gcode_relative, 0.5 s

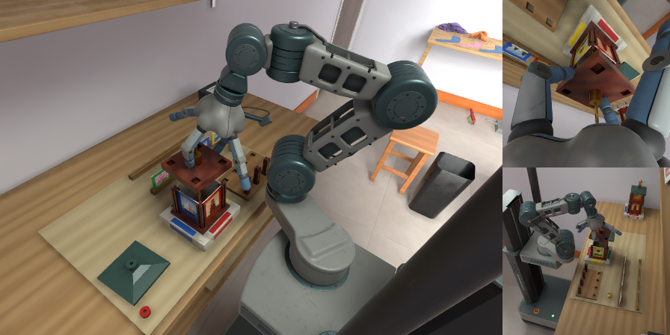R 382 41 235, 25 18 -95, 3 98 20, 67, tips 0 -40 157, 126 0 136, 0 46 158, -124 0 137. Base. Camera 31 381 655, 40 -61 -68, -80 -60 8

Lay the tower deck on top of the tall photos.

G91 G1 X1.9 Y-0.8 Z-50.5 A-0.1 B0.1 C4.3 S52.4
